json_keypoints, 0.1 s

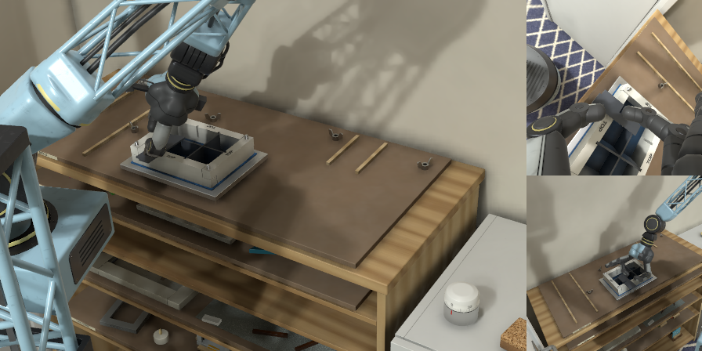R 581 -15 116, 17 52 -84, 91 23 34, 24, tips 0 -25 158, 30 125 157, 0 23 160, -30 118 163. Camera -851 -687 1010, 80 25 -54, 25 -97 -6
{"arm": {"points": [560.5, -77.1, 216.4, 561.3, -19.7, 108.7, 601.5, -9.3, 123.6], "thumb": [0.0, -24.8, 157.8], "index": [30.3, 124.6, 156.7], "middle": [0.0, 22.6, 160.0], "ring": [-30.3, 118.0, 162.8]}}

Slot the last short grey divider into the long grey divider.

{"arm": {"points": [556.2, -85.7, 209.9, 562.8, -24.8, 104.4, 596.3, -6.3, 126.4], "thumb": [0.0, -24.5, 157.4], "index": [30.3, 124.7, 156.6], "middle": [0.0, 23.2, 159.8], "ring": [-30.3, 124.3, 156.5]}}
